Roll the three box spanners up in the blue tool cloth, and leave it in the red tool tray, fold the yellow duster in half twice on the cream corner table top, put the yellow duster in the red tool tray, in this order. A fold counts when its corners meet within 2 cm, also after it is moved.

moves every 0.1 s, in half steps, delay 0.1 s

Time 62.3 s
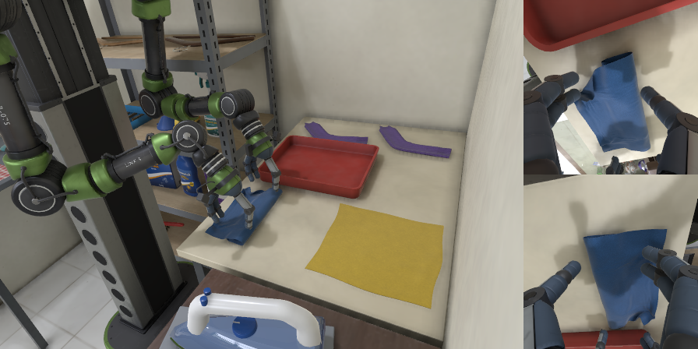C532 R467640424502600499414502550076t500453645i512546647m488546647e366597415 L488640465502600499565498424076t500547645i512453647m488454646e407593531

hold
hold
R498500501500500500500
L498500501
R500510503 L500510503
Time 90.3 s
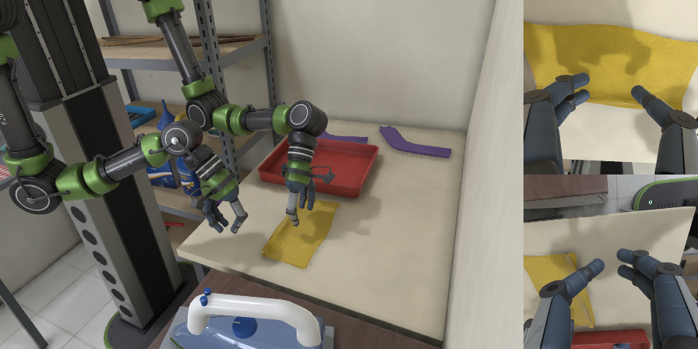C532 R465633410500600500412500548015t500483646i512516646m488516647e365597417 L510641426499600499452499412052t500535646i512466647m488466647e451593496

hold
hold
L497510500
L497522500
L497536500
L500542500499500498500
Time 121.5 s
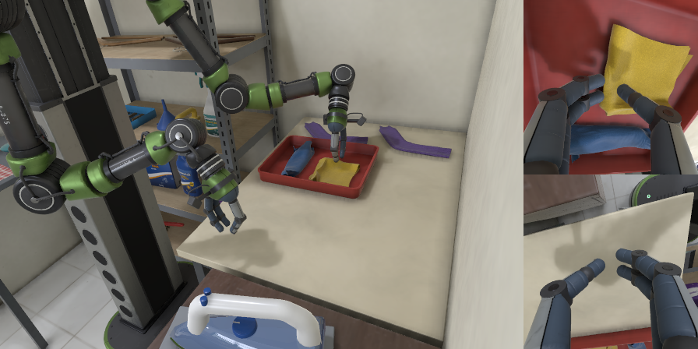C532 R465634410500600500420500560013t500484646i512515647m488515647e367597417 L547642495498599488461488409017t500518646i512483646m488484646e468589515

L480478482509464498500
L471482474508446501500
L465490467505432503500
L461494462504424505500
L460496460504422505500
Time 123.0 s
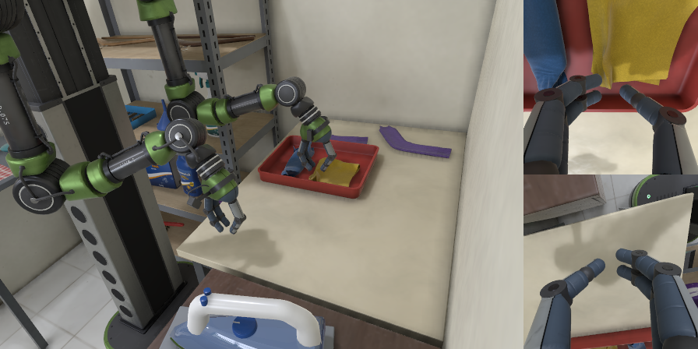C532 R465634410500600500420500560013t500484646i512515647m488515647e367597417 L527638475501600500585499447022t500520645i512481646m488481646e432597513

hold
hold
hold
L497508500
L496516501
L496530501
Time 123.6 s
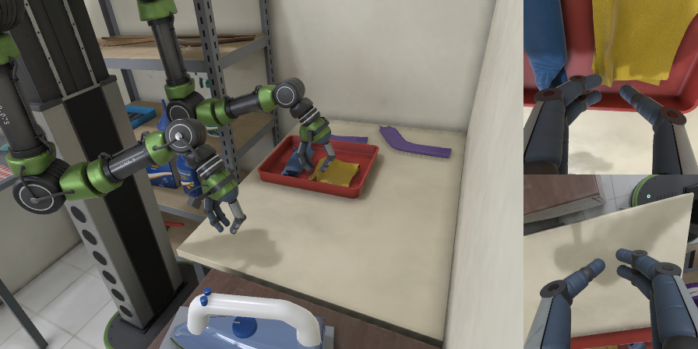C532 R465634410500600500420500560013t500484646i512515647m488515647e367597417 L527639474500600500586499450022t500520645i512481646m488481646e431597513

L496536501
L496536501
L496526501t500497500i500504500m500504500
L497516500t500496500m500505500
Li500504500
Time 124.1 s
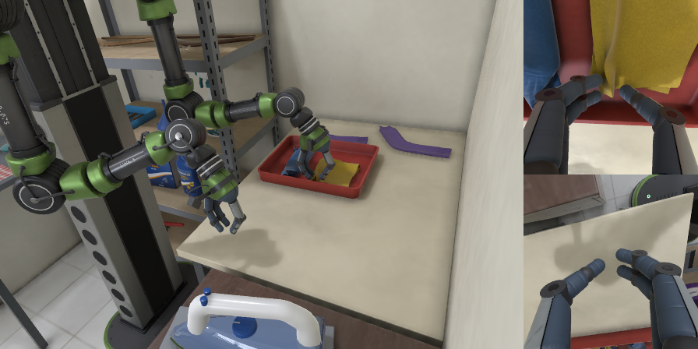C532 R465634410500600500420500560013t500484646i512515647m488515647e367597417 L526646474500600500586499450019t500519645i512482646m488483646e430598513

Lt500496500i500504500m500505500
L498500501t500496500i500504500m500505500
Lt500496500i500504500m500505500
Lt500496500i500505500m500505500
Lt500496500m500505500
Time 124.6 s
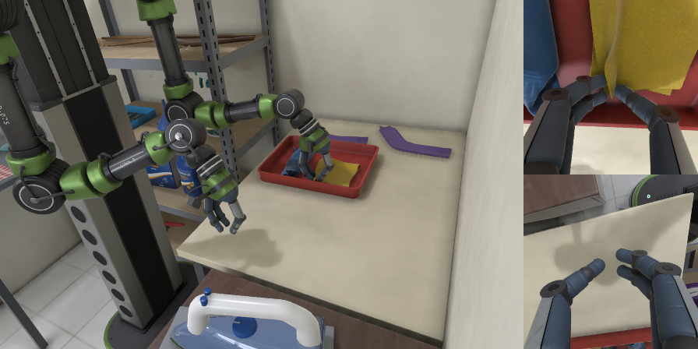C532 R465634410500600500420500560013t500484646i512515647m488515647e367597417 L526646474500600500586499450007t500513645i512488646m488490647e430598513

Lt500496500i500505500m500505500
Lt500496500i500505500m500505500
Lt500496500i500505500m500505500
Lt500495500i500505500m500506500
Lt500498500i500506500m500506499
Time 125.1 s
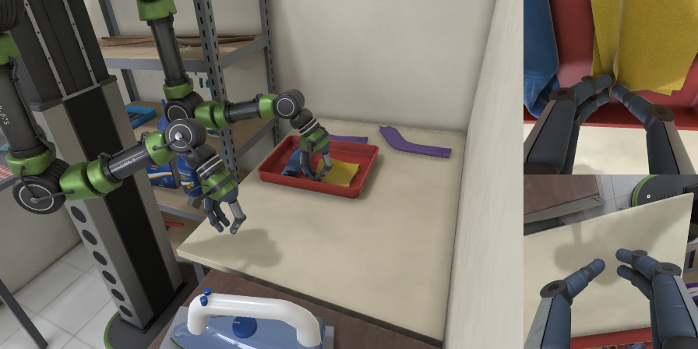C532 R465634410500600500420500560013t500484646i512515647m488515647e367597417 L526646475500600500586499450000t500510646i512493647m488494648e430598513

Li500505499m500504498
Lt500493497i500505498m500507497
Lt500489495i500507496m500509496
Lt500487494i500509495m500511495
Lt500488495i500508496
L497496500
L497494500
L496490501
L494488502502502499500
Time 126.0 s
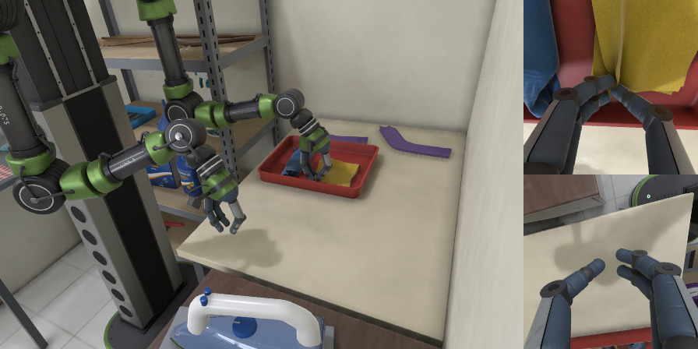C532 R465634410500600500420500560013t500484646i512515647m488515647e367597417 L526646474500600500586499450000t500509646i512495647m488496648e430598513

L493490504500506497500
L488494505499510498500
L487496506500514500500
L487498506500516500500
L488498505500516500500
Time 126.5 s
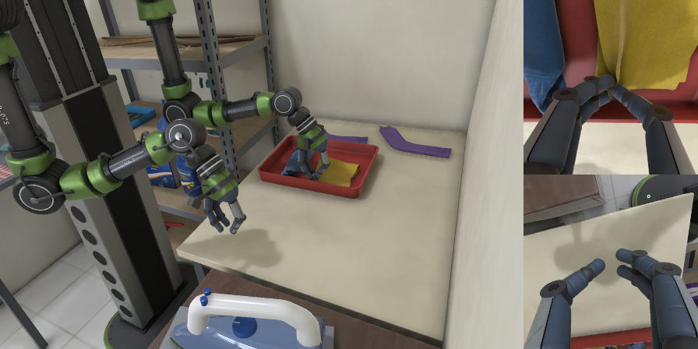C532 R465634410500600500420500560013t500484646i512515647m488515647e367597417 L525645475501600500584499445000t500509646i512495647m488496648e428598514

L490500503500512500500
hold
hold
hold
L500498500500498500500
L503498500500496500500t500489496m500510496
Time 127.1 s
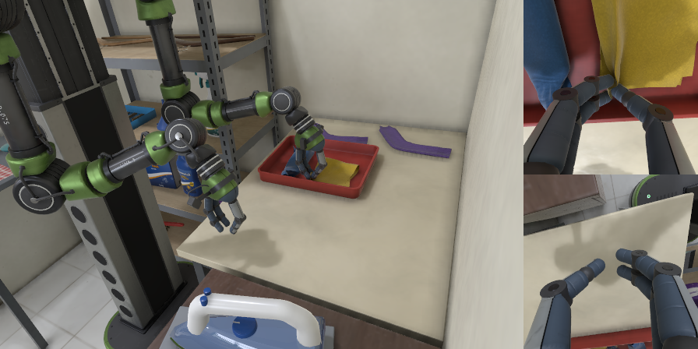C532 R465634410500600500420500560013t500484646i512515647m488515647e367597417 L523645476501600500579499439000t500509646i512495647m488496648e427598514

L504500499500494500500t500490496i500507497m500509496
L506502498498494501500
L504506499500494500500t500491496
L503508500500496500500i500506497m500509496
Lt500495497i500502498m500504497
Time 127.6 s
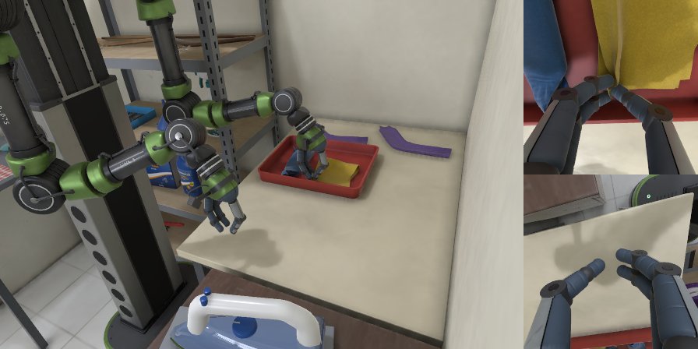C532 R465634410500600500420500560013t500484646i512515647m488515647e367597417 L524645475501600499581499442000t500509646i512495647m488495648e428598514

L500504500t500503498i500495499m500495498
Lt500508499i500490499m500489498
Lt500509500i500489500m500489499
Lt500506501
Li500496501m500496501
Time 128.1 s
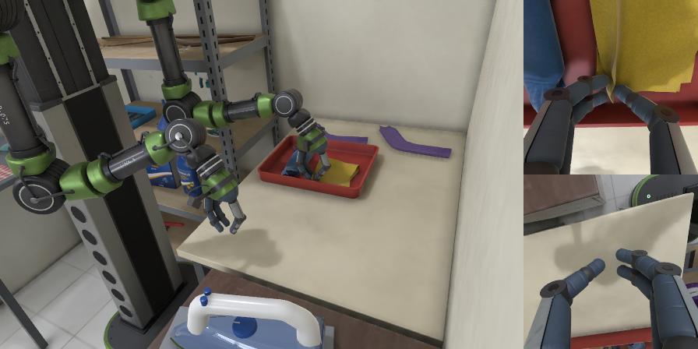C532 R465634410500600500420500560013t500484646i512515647m488515647e367597417 L525646475501600500582499443010t500515645i512487646m488488646e428598514

Li500499500
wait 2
L497496500
L497490500
L498482501
L500472500
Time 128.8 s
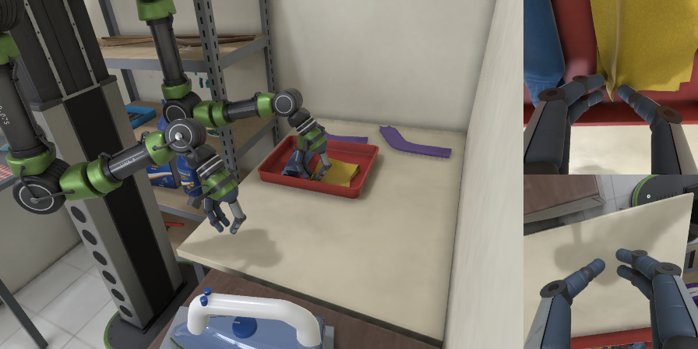C532 R465634410500600500420500560013t500484646i512515647m488515647e367597417 L525645475501600500582499443016t500517646i512484646m488484647e428598514

L506466498501500502500t500504500i500496500m500496500
L515470496503502503500t500512500i500488500m500488500
L524480491505502506500t500520500i500480500m500480500
L534490488506504508500t500518500i500482500m500482500
L540494485506504511500
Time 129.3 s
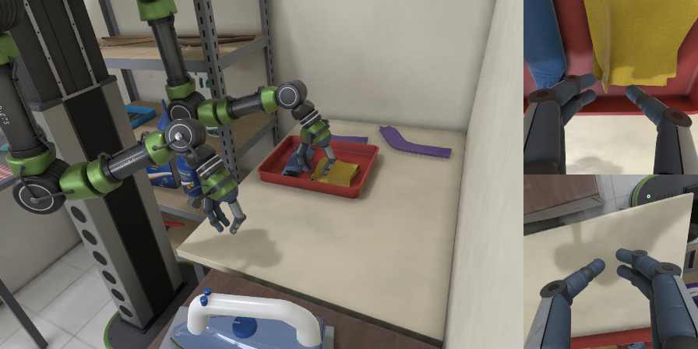C532 R465634410500600500420500560013t500484646i512515647m488515647e367597417 L528640475498600501581502442044t500531646i512470647m488470647e432597513

L543496486506504511500
L543498486508504509500
L543498486508504509500
L540498485508504509500
L532498489
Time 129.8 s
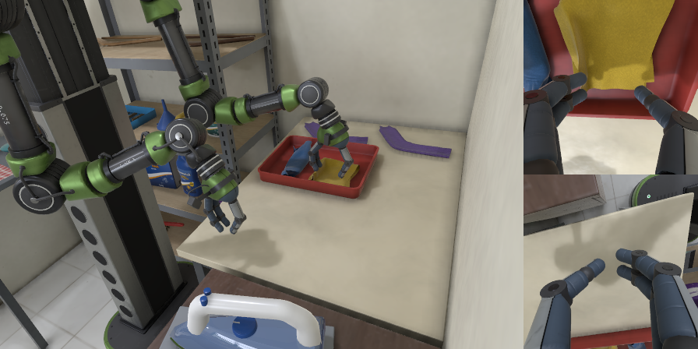C532 R465634410500600500420500560013t500484646i512515647m488515647e367597417 L537640471491599507579512440059t500539646i512463647m488463647e446596508

L522498492504502505500
L512498495
hold
hold
hold
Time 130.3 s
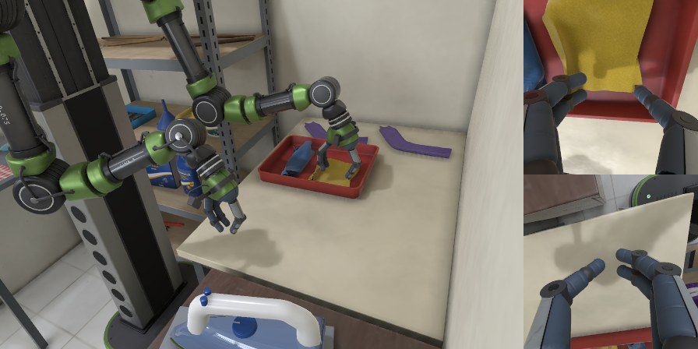C532 R465634410500600500420500560013t500484646i512515647m488515647e367597417 L541640470488599509578516439059t500539646i512463646m488462647e454594505

L497506500501500502500
L499514498
L497524497503500503500
L499530496503500503500
L497530497503500503500
L497526497
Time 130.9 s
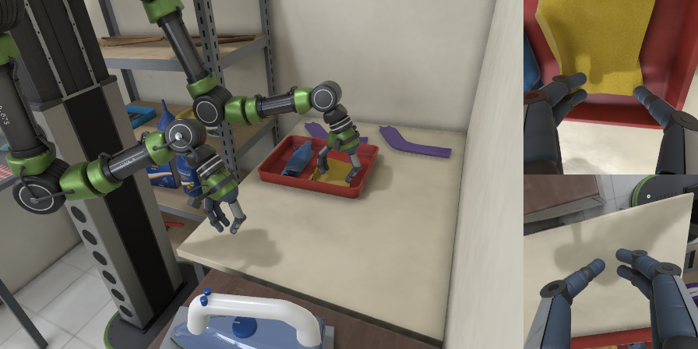C532 R465634410500600500420500560013t500484646i512515647m488515647e367597417 L541643470486598511578518439059t500539646i512463646m488462647e454594504

L496518498
L496510498
L495506497t500501500
L492504494
L491504492t500502500
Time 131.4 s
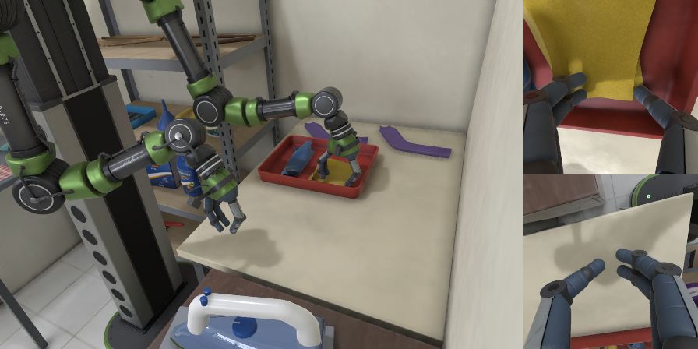C532 R465634410500600500420500560013t500484646i512515647m488515647e367597417 L541647469485598511578518440058t500538646i512463646m488462647e455593504

L490504490
L488504489
L488504489t500503500
L488504492
L491504495
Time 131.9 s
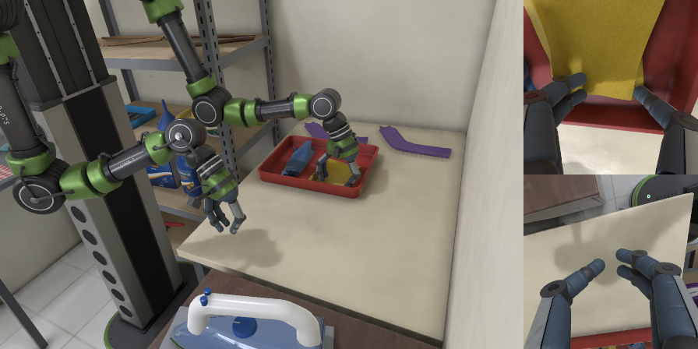C532 R465634410500600500420500560013t500484646i512515647m488515647e367597417 L540647467486598511578518440058t500538645i512463646m488462647e454594504

Lt500503501
hold
hold
L494504499
L495504497
L493504495
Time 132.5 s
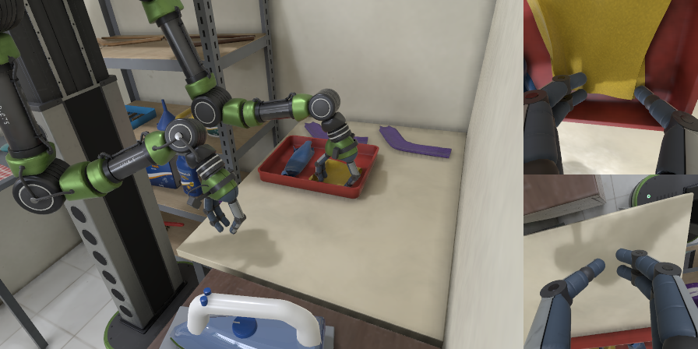C532 R465634410500600500420500560013t500484646i512515647m488515647e367597417 L539647466486598511578518440059t500539645i512463646m488462647e453594504

L492502494
L492502494
L491502492
hold
L493502495
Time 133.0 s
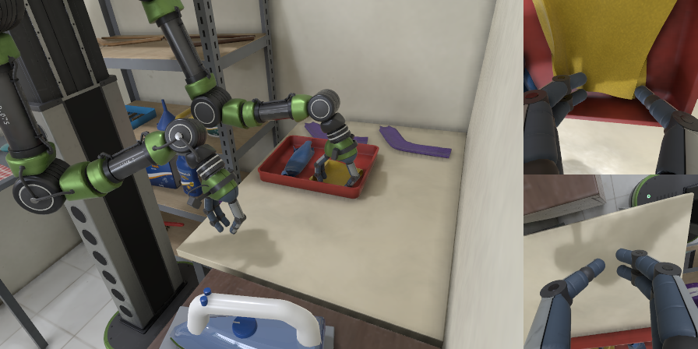C532 R465634410500600500420500560013t500484646i512515647m488515647e367597417 L538647464486598511578518440060t500540646i512463646m488462647e453594503

hold
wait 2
L496500501
L497496500500500503500
L500488500494496505500
L504478499489494509500t500501500
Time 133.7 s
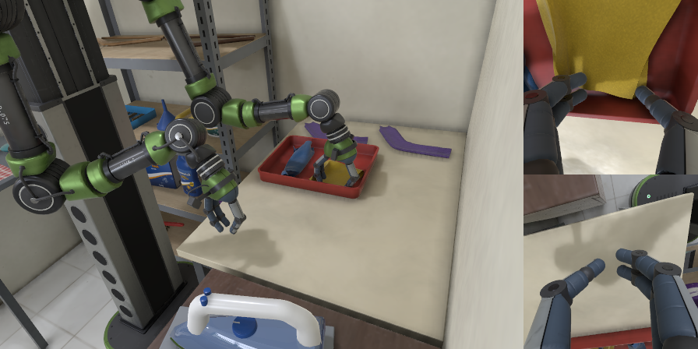C532 R465634410500600500420500560013t500484646i512515647m488515647e367597417 L538647464485598511577518440061t500540646i512463646m488462647e453594503

L507474499485492510500t500499500
L507476499485492510500
hold
L502492499t500499500
hold
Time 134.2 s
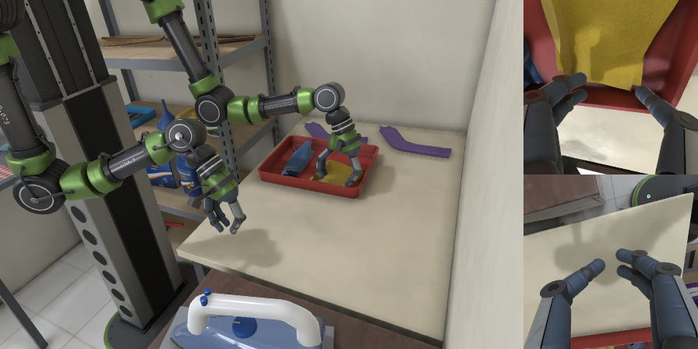C532 R465634410500600500420500560013t500484646i512515647m488515647e367597417 L539643463479598501579518442060t500540646i512463646m488462647e456593504

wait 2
L498504501
L497508503
L496516501
L494520502
L496520501
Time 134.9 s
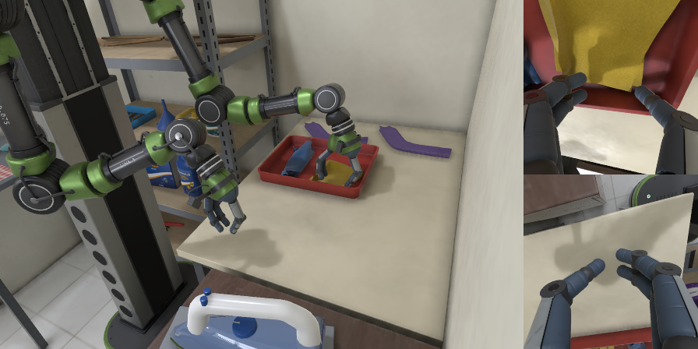C532 R465634410500600500420500560013t500484646i512515647m488515647e367597417 L539644463478598501579518442060t500540646i512463646m488462647e456593504

L496516501
L497510500
L496506498
L495504497
L492504494
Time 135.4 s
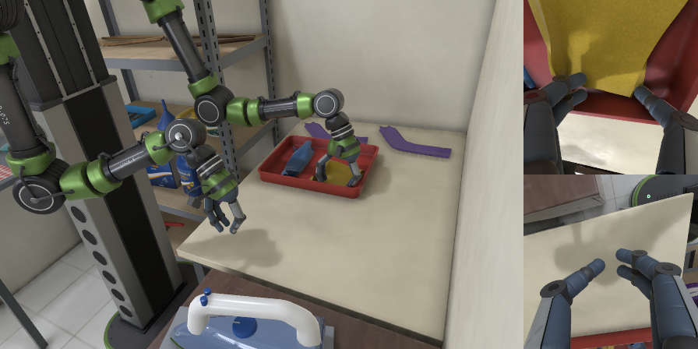C532 R465634410500600500420500560013t500484646i512515647m488515647e367597417 L539647463479598500580517442059t500539646i512463646m488462647e455593504

L492504494
L491504492t500501500
hold
L491502495
hold
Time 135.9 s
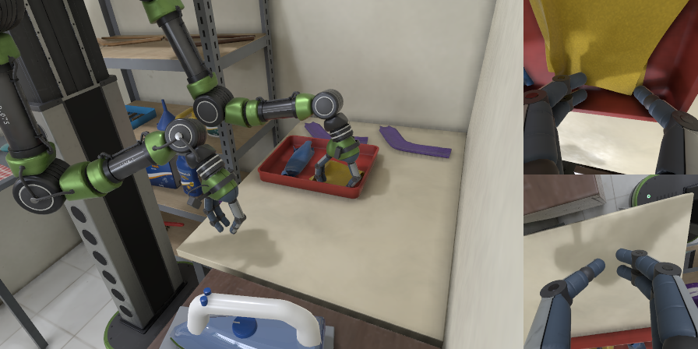C532 R465634410500600500420500560013t500484646i512515647m488515647e367597417 L538647462479598500580517442059t500538645i512463646m488462647e455593504

hold
Lt500502500
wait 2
L497500500
L497494500
L496480501
L497464503
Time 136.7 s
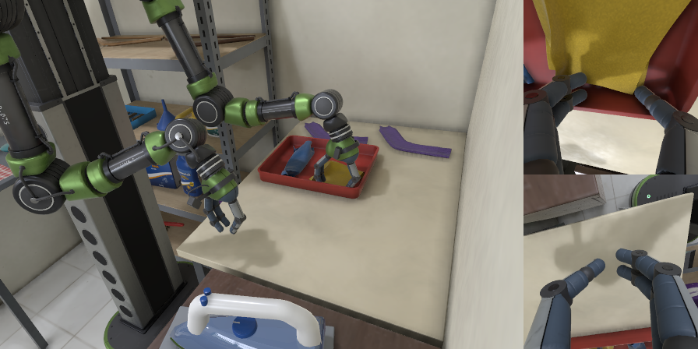C532 R465634410500600500420500560013t500484646i512515647m488515647e367597417 L537647462479598501580518442060t500540645i512463646m488462647e455593504

L495444504t500499500
L493432504499502498500t500499500
L482430491497506497500
L467438475498510494500
L448450452497516490500
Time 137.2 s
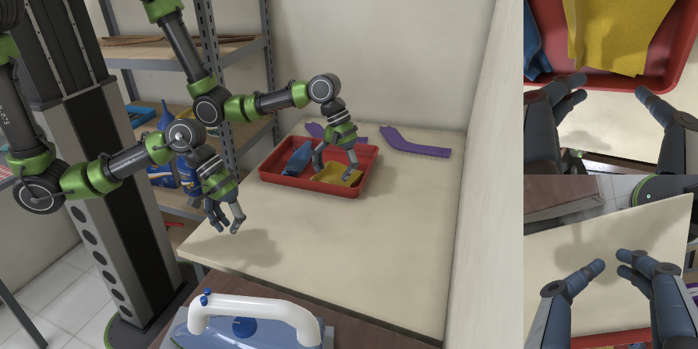C532 R465634410500600500420500560013t500484646i512515647m488515647e367597417 L536634461480598500579516440060t500539645i512463646m488462647e454593504

L434460435496522485500
L425466424496526483500
L422470424496528483500
L424470426496526483500
L429472429497524484500
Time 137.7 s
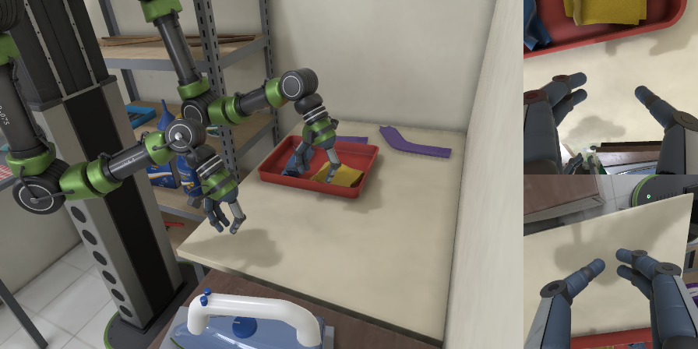C532 R465634410500600500420500560013t500484646i512515647m488515647e367597417 L522626447492600500568506427060t500539645i512463646m488462647e446596504

L442478442497520487500
L457484457498516491500
L475490476
hold
L496498498
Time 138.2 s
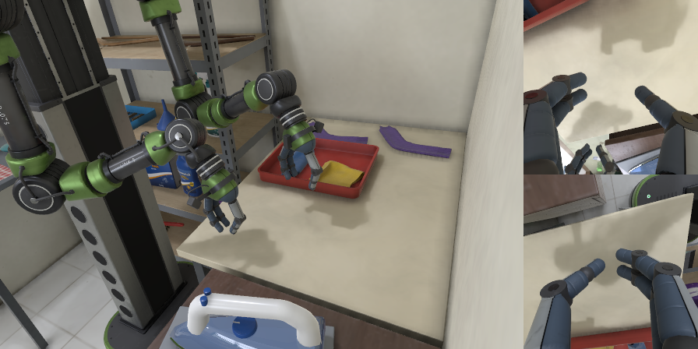C532 R465634410500600500420500560013t500484646i512515647m488515647e367597417 L512622436500600500559500419060t500539645i512463646m488462647e440596504

hold
hold
L499502511t500492500i500508500m500509500
L501504523499498498500t500488500i500512500m500512500
L506510542499496498500t500488500i500512500m500512500
L510514556497494497500t500488500i500512500m500513500
